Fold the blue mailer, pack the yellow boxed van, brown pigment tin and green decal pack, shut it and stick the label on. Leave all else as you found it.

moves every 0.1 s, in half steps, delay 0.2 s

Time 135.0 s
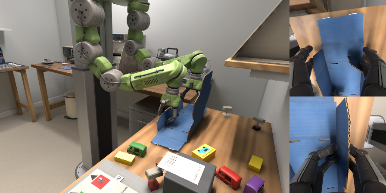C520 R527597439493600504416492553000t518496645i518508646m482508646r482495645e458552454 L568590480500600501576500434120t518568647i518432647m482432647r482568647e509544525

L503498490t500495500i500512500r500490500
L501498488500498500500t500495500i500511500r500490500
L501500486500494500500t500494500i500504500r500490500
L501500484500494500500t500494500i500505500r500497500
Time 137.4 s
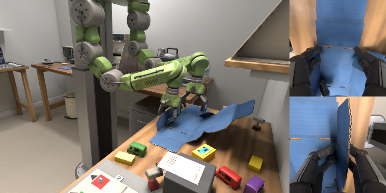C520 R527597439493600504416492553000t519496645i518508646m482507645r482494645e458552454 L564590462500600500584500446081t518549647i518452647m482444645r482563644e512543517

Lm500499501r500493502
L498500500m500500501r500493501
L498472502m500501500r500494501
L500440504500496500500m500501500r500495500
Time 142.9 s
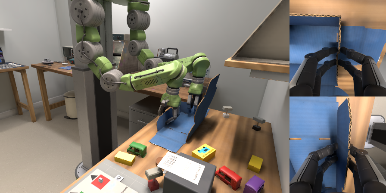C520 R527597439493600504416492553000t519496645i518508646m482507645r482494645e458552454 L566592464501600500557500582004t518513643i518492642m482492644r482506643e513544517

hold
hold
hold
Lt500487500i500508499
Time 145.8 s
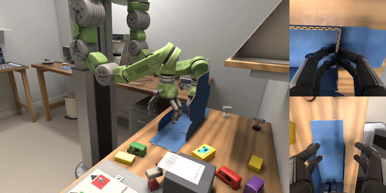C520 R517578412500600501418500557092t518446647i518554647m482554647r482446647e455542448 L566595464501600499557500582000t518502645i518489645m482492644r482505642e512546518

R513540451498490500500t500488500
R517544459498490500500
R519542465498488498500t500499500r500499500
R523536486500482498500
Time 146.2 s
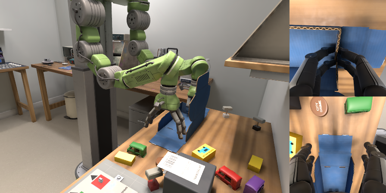C520 R518586398499600501414499551126t518427647i518574647m482574647r482426647e458545442 L566595464501600499557500582000t518502645i518489645m482492644r482505642e512546518

R527528510500476500500
R528518530498482500500
R523510540498492498500
R505504540500496498500
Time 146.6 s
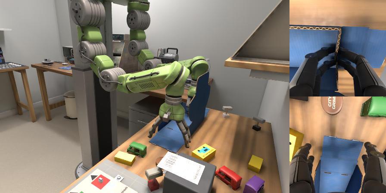C520 R523593396499600501408499539126t518426647i518575647m482574647r482426647e462546439 L566595464501600499557500582000t518502645i518489645m482492644r482505642e512546518

R486500533
R484498529500510500500
R494498527500522500500
R502500526500530500500
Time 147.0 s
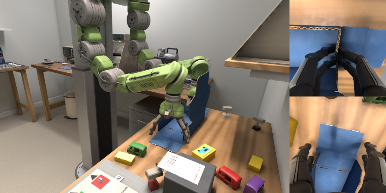C520 R523594404500600500407500537126t518426647i518575647m482574647r482426647e460548443 L566595464501600499557500582000t518502645i518489645m482492644r482505642e512546518

R506502524500532500500r500501500
R505500516500518500500
Re496462502
R500500502500500502500
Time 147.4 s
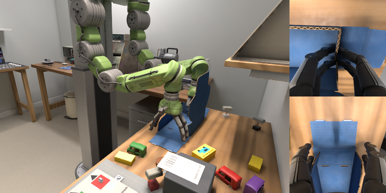C520 R523594409501600500417501556126t518426647i518575647m482574647r482425646e458549446 L566595464501600499557500582000t518502645i518489645m482492644r482505642e512546518

R500500500
R500500500500500500500
Rr500502501
Rt500501500i500498500m500499500
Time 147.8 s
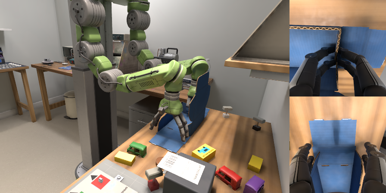C520 R523594409500600500418500557126t518426647i518575647m482574647r482425646e458549446 L566595464501600499557500582000t518502645i518489645m482492644r482505642e512546518

R502502504t500507500i500493500m500493500r500501501
R505506508t500512499i500488499m500488499r500501500
R507506508t500510499i500490499m500489499r500501500
R506504506t500508499i500490499m500490499
Rt500506500i500489500m500488500
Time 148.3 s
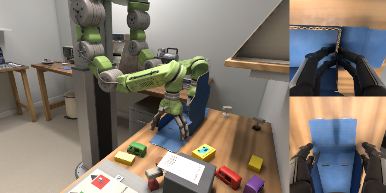C520 R524594410500600500418500557117t518433647i518567647m482566647r482425646e458550446 L566595464501600499557500582000t518502645i518489645m482492644r482505642e512546518

R504500504t500505500i500488500m500500501
R506500506t500505500i500488500
R508500505t500505500i500488500m500504500
R508502505t500505500i500488500
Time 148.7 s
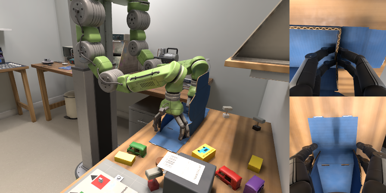C520 R525595410500600500418500557094t518443647i518553647m482557646r482425646e459550446 L566595464501600499557500582000t518502645i518489645m482492644r482505642e512546518

R507502508t500506500i500488500
R507500508t500505500i500488500m500499500
R506500506t500504500i500488500
R506502506t500504500i500495500
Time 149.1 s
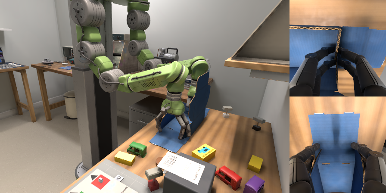C520 R526595411500600500418500557073t518450646i518538647m482562646r482425646e460549446 L566595464501600499557500582000t518502645i518489645m482492644r482505642e512546518

R506502506i500495500
R506498506t500504500
R509494507t500504500
R509490509t500504500
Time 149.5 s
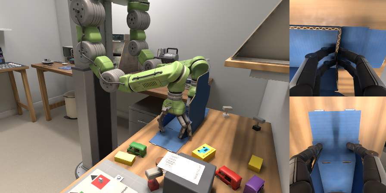C520 R527595412500600500418500557058t518455646i518529647m482563646r482425646e460549446 L566595464501600499557500582000t518502645i518489645m482492644r482505642e512546518

R509488509t500503500
R509488509t500502500
R509486509t500502500
R509486509t500502500
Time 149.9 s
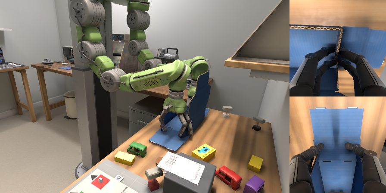C520 R528593413500600500418500557050t519459646i518525647m482564646r482425646e461549446 L566595464501600500557500582000t518502646i518489645m482492643r482506642e512546518

R509486511t500503500 Lr500490497
R513488519t500507500m500497501 Lr500489496
R518490529t499510500
R525494534t499504499i500491497m500486502r500511503 Lr500487494
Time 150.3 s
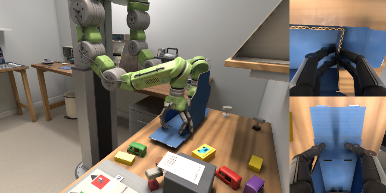C520 R529591413500600500417500556045t519463646i518524646m482564646r482426647e462548446 L566595464501600500557500582000t518502646i518489645m482493643r482506643e512545518

R529498540t499511497i500476491m500467502r500530506 Lr500486493
R529502546t500518493i500467483m500450498r500547503
R529504546t500517493m500454495r500543500
R523502538t500519493i500489494m500459489r500545492
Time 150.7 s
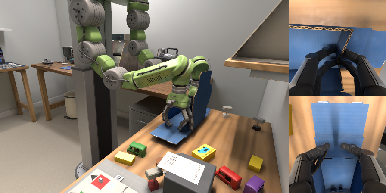C520 R532590418500600500417499556019t519476645i518510642m482558647r482438650e465547447 L567595465502600500557499582000t518504646i518491644m482495642r482509644e512545518

Rt500517494i500495498m500467488r500533488
Rt500488505i500530511m500501500r500501495
Rm500504502
R500500502500500500500i500524508m500505503r500498498 L500500502500500500500
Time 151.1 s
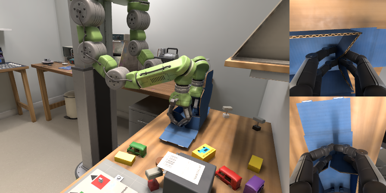C520 R536591423499600499417500556000t519488641i518498637m482522645r482476648e466547448 L567595465501600501557499582000t517506647i518492644m482496642r482512645e512545518

Rm500504502
Rr500498500
R500496504r500498501 Lm500510495r500484492
hold
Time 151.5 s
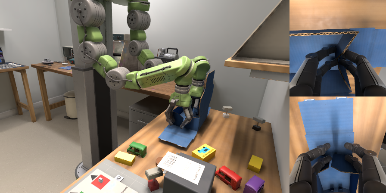C520 R536591423499600499417499555034t519474646i518525646m482527647r482475645e466547448 L567595465501600501557498582000t517504647i518491644m482495643r482511645e512545518

Rr500499501
R505494510502504498500r500499501
R507492516
R507492514502504498500m500499499r500499501 L496502498
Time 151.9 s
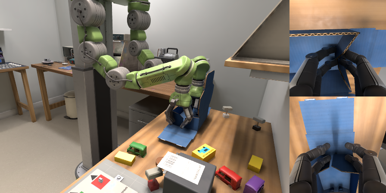C520 R536591423499600499417500556036t519474646i518526647m482527647r482474646e466547448 L567595465501600501557498582000t517505647i518491644m482495643r482511645e512545518

hold
Rm500497499r500500501
hold
Rt500501500i500498500r500502500
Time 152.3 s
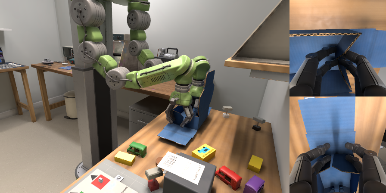C520 R536590424500600500418500557036t519474646i518526647m482529647r482473647e466547448 L568595466501600501557498582000t517505647i518491644m482496642r482511645e512545518

R502496504m500496499r500503499
R502494498500500500500t500507498i500488496m500487496r500513496
R502494494500498500500t500515495i500478492m500476492r500523492 L498502500
R501494490502498498500t500518494i500475490m500472490r500526490 L500502506498498500500
R499494490t500495503i500509504m500504503r500494503 L505502510
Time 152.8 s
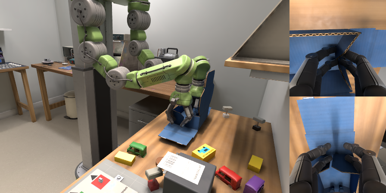C520 R537590423500600500417500556024t519479645i518518645m482524646r482480645e466547448 L568595465501600501557498582000t517505647i518491644m482496642r482511645e512545518

R499494490500498500500m500516507r500481507 L509502513500498500500
R503496492m500515505r500478506 L511504515500496500500
R505498492m500505501r500484503 L513504517
R505498492m500502500 L513504517
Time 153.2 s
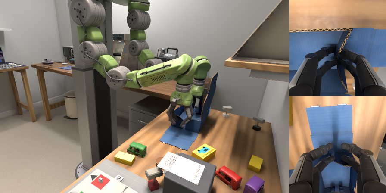C520 R537589421500600501416500555024t519479646i518519646m482520646r482480647e467546447 L569595467501600501556499583000t517503646i518489645m482495643r482510644e513545518

R506498494i500501500r500496501 L511504513500498500500
Rm500499500r500504499 L507504512
R500498500m500499500r500507499 L505504510
Rr500507499
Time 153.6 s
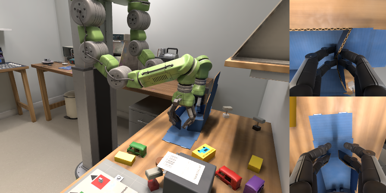C520 R538589419500600500416500555030t519477647i518523647m482524647r482469648e468545446 L572595470501600500555499584000t517503646i518489645m482494643r482509644e514545519

hold
hold
Rr500501499
Rr500501499
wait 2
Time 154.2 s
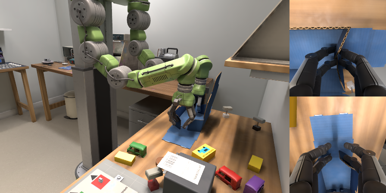C520 R538589419500600500416500555030t519477647i518523647m482523647r482477647e468545446 L573594470501600500555499584000t517503646i518489645m482494643r482509643e514545519

R494472496 L500502504
R489446493 L500498504
R486438495 L498494504
R482442499 L498492502
R473456518498502498500 L492494499
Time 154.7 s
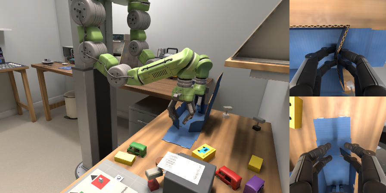C520 R537581418501600500416500555030t519477647i518523647m482523647r482477646e468543446 L573594471501600500555499584000t517503646i518489645m482494643r482509644e514545520

R467472537 L486496495
R463488549498500498500 L479498491500502500500
R464496553498500498500 L475498490
R464500553498500498500 L473500490500502500500
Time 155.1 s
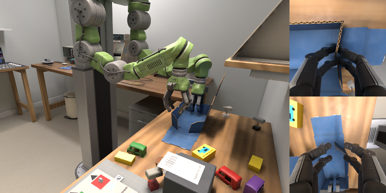C520 R531573423502600499417502555030t519477647i518523647m482523647r482477646e464539448 L571593470501600500555499584000t518503646i518489645m482495643r482509644e513545520

R468502552498500498500 L471500488500504500500
R478510550500500498500 L471500488500504500500
R489516543 L471500488
R499522536 L477500492500502500500
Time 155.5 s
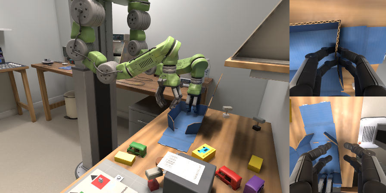C520 R524573435504600497417506555030t519477647i518523647m482523647r482477646e454542454 L565593468501600501557499582000t518503646i518489645m482495643r482509644e511545520

R504522530 L483500493
R503514518 L490500497
hold
R498500502
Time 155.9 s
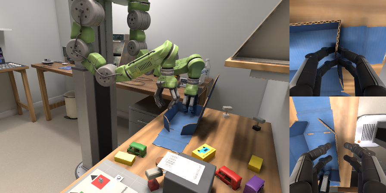C520 R524578442504600497417505555030t519477647i518523647m482523647r482477646e452546456 L561593466501600501558499582000t518503646i518489645m482495643r482509644e508546520

hold
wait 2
R490508497493496488500 Lt500492496i500509497m500506498r500493497
R483516493486492479500e445536510 Lt500501500i500501500m500501500r500499500
R483524491486492479500 Li500499500m500499500r500501500
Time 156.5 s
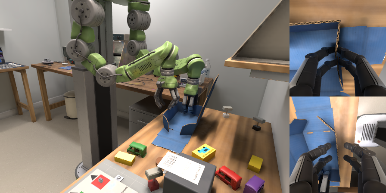C520 R524578442506600496417507555030t519477647i518523647m482523647r482477646e452546456 L561593466501600501558499582000t518503646i518489645m482494643r482509644e508546520

R489530493489492481500 Lt500501500i500498500m500498500r500501500
R500536494 L498498500t500501500i500498500m500498500r500502500
R506544494 L500494500t500502500i500497500m500497500r500502500
R510548493 L500492500t500513500i500491501m500489502r500510501
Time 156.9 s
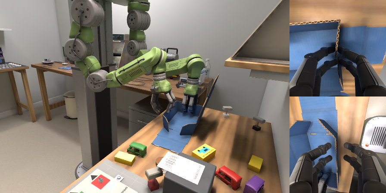C520 R522584440521597488416524548030t519477647i518523647m482523647r482477646e440554459 L561593466501600501558499582002t518505647i518487645m482493643r482511644e508546520

R508544495500500498500 L500488500t500519500i500485501m500482503r500517502
R502524498 L498484502t501521500i500481501m500478503r500521502
R500506500 L498478502t501516499i500484500m500481501r500518501
L504468500500498500500i500491500m500489500r500511500
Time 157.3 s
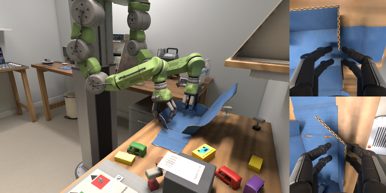C520 R524594439521597488416524548030t519477647i518523647m482523647r482477646e439556459 L561591466501600501558499582028t518521647i518476646m482480645r482524646e508546520

L512458497500494500500t500504500i500498500m500496500r500504500
L516454497500492500500i500502500m500501500r500499500
L518454497500490500500r500497500
L516454497500490500500r500496500
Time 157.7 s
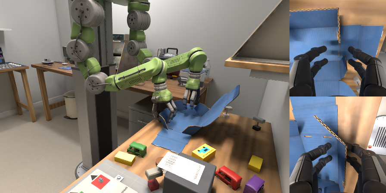C520 R524594439521597488416525548030t519477647i518523647m482523647r482477646e439557459 L563584465501600500555499583052t519533646i518465646m482466646r482537646e510543519

Re502502500 L512456497500492500500e513462489
L508472499
hold
L498498502
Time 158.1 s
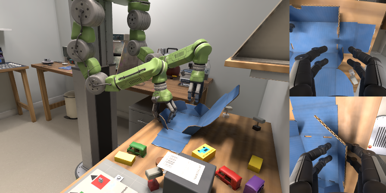C520 R524594439521597488416524548030t519477647i518523647m482523647r482477646e439557459 L566574464501600500550499587050t519533647i518467646m482467646r482533646e513536516

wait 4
R496498500
hold
hold
hold
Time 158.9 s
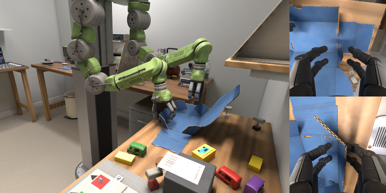C520 R524594439521597488416525548030t519477647i518523647m482523647r482477646e438557459 L566574464501600500550499587050t519533647i518467646m482467646r482533646e514535516

R494500502496500494500t500506500i500494500m500495500r500505500
R492502505493500486500
R492502505493502486500t500506500i500494500m500495500
R494500504495502490500t500506500i500494500m500495500r500505500
R498502502t500506500i500494500m500495500r500505500
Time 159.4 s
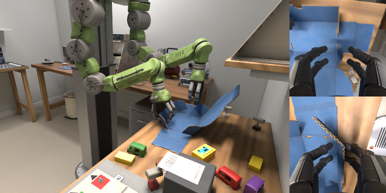C520 R524594439526595485417530547022t519482647i518519647m482520647r482480646e435558460 L566574464501600500550499587050t519533647i518467646m482467646r482533646e514535516

Rt500506500i500494500m500495500r500505500
R502504498502500506500t500506500i500494500m500494500r500505500 L500500500
R506506496505500512500t500506500i500494500m500494500r500505500
R508508495509498519500t500505500i500494500m500494500r500505500
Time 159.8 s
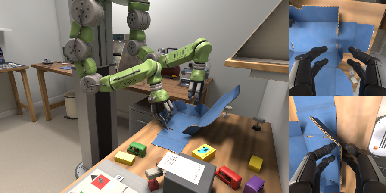C520 R523595439530594483419534547008t519489647i518513647m482514647r482485646e431558460 L566574464501600500550499587050t519533647i518467646m482467646r482533646e514535516

R510512495514500527500t500501499i500499499m500494499r500505500
R510512495516500529500m500499499r500505500
R508514495516500529500t500502499i500497499m500498499r500503500
R506512496516500529500t500512495i500482492m500483492r500513493
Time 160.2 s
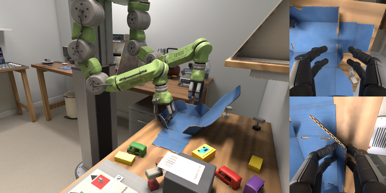C520 R525597438516598490415519549000t519493647i518509648m482509647r482491647e442557458 L566574464501600500550499587050t519533647i518467646m482467646r482533646e514535516

R504508498516500527500t500522489i500467482m500469482r500526484
R500508500509500517500t500527483i500458471m500459472r500534476
Rm500461472
Ri500460472r500532478
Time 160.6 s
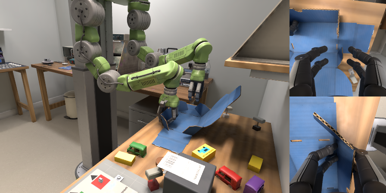C520 R526598437496600502413495550000t519495646i518509647m482509647r482495645e456552454 L566574464501600500550499587050t519533647i518467646m482467646r482533646e514535516

Rt500525484m500462473
L500500500t500497500i500503500m500502500r500497500
L510512499t500495500i500508500m500508500r500492500
L518526501500500502500t500495500i500506500m500509500r500495500
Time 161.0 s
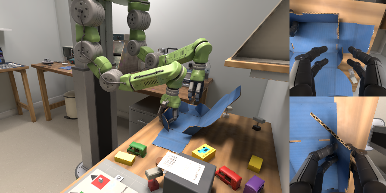C520 R526598437493600503413492549000t519495646i518508647m482508646r482495645e457551454 L566574464501600500550499587050t519533647i518467646m482467646r482533646e514535516

R496508502 L514530501t500495500i500505500m500504500r500495500
L504530502t500495500i500505500m500504500r500495500
L498528500t500497499i500504499m500504499r500496499
L498526500t500490497i500514496m500515496r500486496
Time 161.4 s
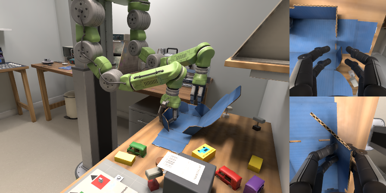C520 R526598437493600503413492549000t519496645i518508647m482508646r482495645e457551454 L569580464500600501550500587037t519526647i518474646m482475646r482526646e516537515

L500526500t500498500i500502500m500501500r500498500
L500526500t500494499i500509498m500507499r500491498
L498516500t500504501i500494502m500494502r500505502
Lt500503501m500495502
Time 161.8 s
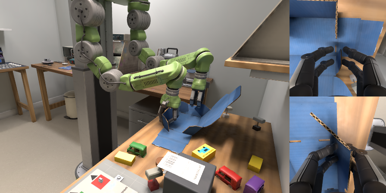C520 R526598437493600503413492549000t519496645i518508647m482508646r482495645e457551454 L569586464500600501550499587022t519520645i518482645m482482645r482518645e515540516

Li500494502r500506502
L500498502
hold
hold
